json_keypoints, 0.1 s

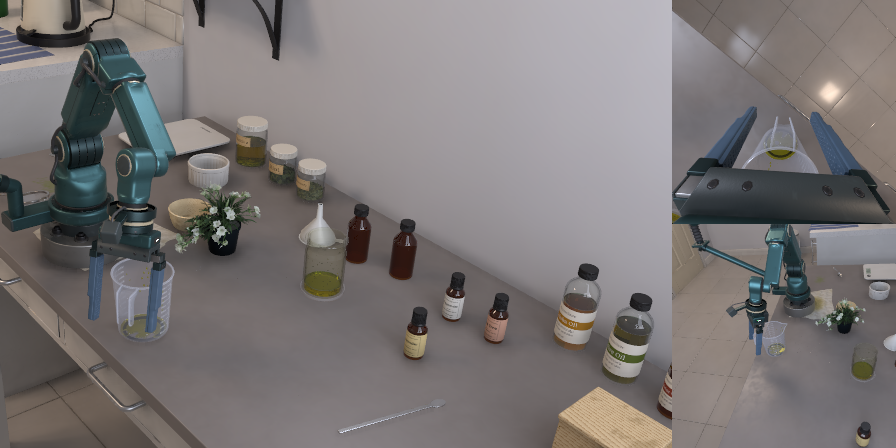R 324 -106 831, 13 -20 -97, -83 -56 0, 80. Camera 1260 -626 1562, -62 63 -46, 67 73 9
{"arm": {"points": [307.8, -82.3, 947.2, 365.1, -78.1, 830.7, 282.9, -134.2, 830.7]}}

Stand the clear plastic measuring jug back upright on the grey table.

{"arm": {"points": [307.1, -81.1, 960.8, 364.5, -76.5, 844.2, 282.0, -132.9, 844.3]}}
